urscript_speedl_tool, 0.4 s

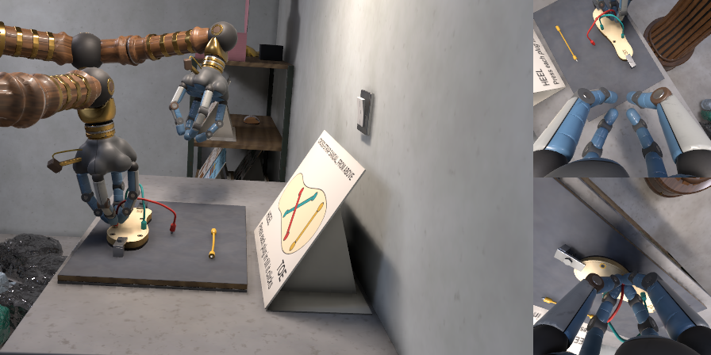R -306 401 1231, 14 99 10, 4 -10 99, 5, tips 0 -10 179, 12 1 179, -1 15 179, -13 0 180. L -180 255 1526, -21 88 -42, -92 -33 -23, 30, tips 0 25 179, 24 0 179, 0 -25 179, -24 1 179. Camera 468, 2 23 97, 100 -7 0

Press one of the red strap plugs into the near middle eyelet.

speedl(in_tool([-0.001, 0.001, 0.004, 0.00, 0.00, 0.00]), a=5) # right
rq_move(255) # right
set_thumb([0.000, 0.000, 0.000]) # right
set_index([0.000, 0.000, 0.000]) # right
set_middle([0.000, 0.000, 0.000]) # right
set_ring([0.000, 0.000, 0.000]) # right
speedl(in_tool([-0.001, -0.001, 0.000, 0.00, 0.00, 0.00]), a=5) # left
rq_move(216) # left
set_thumb([0.000, 0.000, 0.000]) # left
set_index([0.000, 0.000, 0.000]) # left
set_middle([0.000, 0.000, 0.000]) # left
set_ring([0.000, 0.000, 0.000]) # left
